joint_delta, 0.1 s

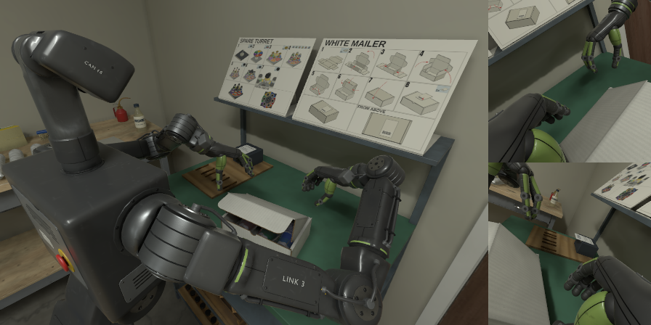R joints 44 49 -14 84 104 -91 -38, 483 -286 1060, -9 37 -92, 48 83 29, 43, tips 15 18 125, 21 76 125, 4 76 125, -12 76 122, -28 78 109. L joints 73 12 -62 126 47 -100 75, 370 -82 1104, 3 -24 -97, -91 40 -13, 96, tips 15 9 124, 21 -101 126, 4 -103 125, -12 -104 122, -28 -102 104. Torso joints 457. Base. Camera -118 -460 1501, 72 51 -48, 57 -82 -1

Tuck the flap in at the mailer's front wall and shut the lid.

R518460478477484493409499t500501500m500500500r500500500l500500500 L600402375464488470632500t500500500i500498500m500500500r500499499l500499500 T501 B500500500
